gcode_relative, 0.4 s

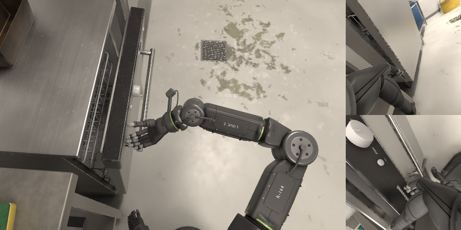R 510 -195 795, 44 88 20, 7 19 -98, 81, tips 13 -11 103, 17 91 104, 4 90 105, -10 90 102, -23 88 86. L 341 -40 307, 15 -13 -98, -98 10 -16, 81, tips 13 10 103, 18 -89 104, 3 -90 105, -11 -90 102, -24 -88 86. Camera 221 -118 1484, 32 -28 -90, -66 -75 0

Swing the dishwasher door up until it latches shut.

T1 G91 G1 X36.7 Y37.8 Z6.6 A-1.8 B0.0 C-1.0 S80.6
T1 M100 (index) 0.5 -1.0 -0.1
T1 M100 (middle) -1.1 0.2 -0.5
